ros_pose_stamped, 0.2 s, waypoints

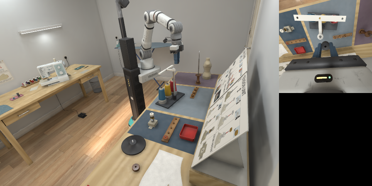R -82 -562 1131, 0 -1 -100, 95 31 -1, 26. Base. Camera -870 -1289 1493, 45 75 -48, 80 -58 -15
pose: {position: {x: -0.0824, y: -0.5619, z: 1.1309}, orientation: {x: 0.586, y: 0.811, z: -0.004, w: 0.001}}
gripper: {position: 0.0262}
base: {forward: 0.0000, left: 0.0000, turn_left: 0.000}

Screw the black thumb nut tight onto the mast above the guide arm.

pose: {position: {x: -0.0971, y: -0.5688, z: 1.1247}, orientation: {x: 0.564, y: 0.826, z: 0.000, w: 0.000}}
gripper: {position: 0.0004}
